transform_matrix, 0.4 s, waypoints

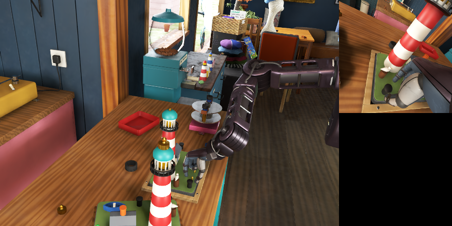R 444 175 62, 5 18 -98, 97 -25 1, 17, tips 13 19 105, 13 60 106, 6 36 60, -8 34 52, -18 33 48. Base. Camera 129 882 652, 45 -78 -44, -85 -52 5
matrix: 0.245 0.968 0.052 0.444 0.952 -0.251 0.176 0.175 0.184 0.007 -0.983 0.062; gripper: 0.017; thumb: 0.013 0.019 0.105; index: 0.013 0.060 0.106; middle: 0.006 0.036 0.060; ring: -0.008 0.034 0.052; little: -0.018 0.033 0.048
base: 0.000 0.000 0.000

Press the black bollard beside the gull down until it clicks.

matrix: 0.251 0.968 0.010 0.429 0.968 -0.252 0.017 0.185 0.019 0.006 -1.000 0.066; gripper: 0.016; index: 0.013 0.059 0.106; middle: 0.006 0.037 0.062; ring: -0.008 0.034 0.055; little: -0.018 0.033 0.049
